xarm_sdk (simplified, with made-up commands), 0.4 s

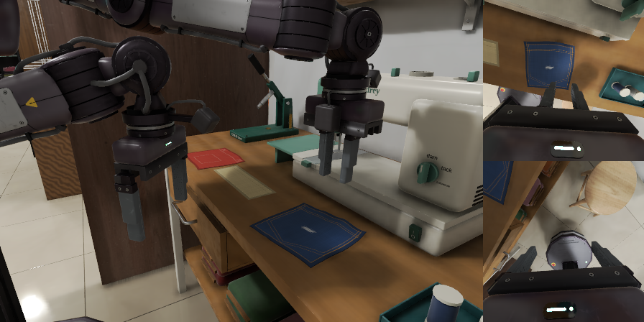R 443 27 866, 0 0 -100, 0 -100 0, 110. L 690 169 900, 0 0 -100, 82 -58 0, 30. Camera 681 -312 1087, -29 89 -34, 95 30 -1
right.set_servo_cartesian([442.8, 26.6, 866.0, 179.9, 0.1, 0.0])
right.set_gripper_position(850)
left.set_servo_cartesian([690.2, 168.6, 900.2, -179.8, -0.1, 54.8])
left.set_gripper_position(234)

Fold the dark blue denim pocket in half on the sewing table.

right.set_servo_cartesian([442.9, 26.3, 828.3, 179.9, 0.1, -0.1])
left.set_servo_cartesian([689.6, 169.0, 862.7, -179.8, -0.1, 54.8])
